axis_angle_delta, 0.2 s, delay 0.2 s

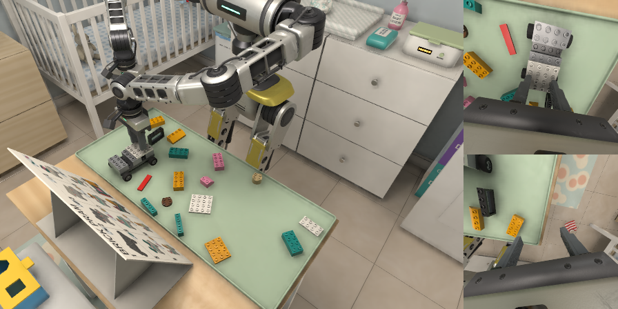R 350 -245 113, 0 0 -100, 50 -87 0, 76. L 457 -52 86, 0 0 -100, 2 -100 0, 38. Base. Camera 789 657 787, -52 -48 -71, -71 71 4

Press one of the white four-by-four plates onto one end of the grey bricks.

right position: 0.0 0.0 0.0
left position: 0.0 0.0 -2.1
base: 0.0 0.0 0.0
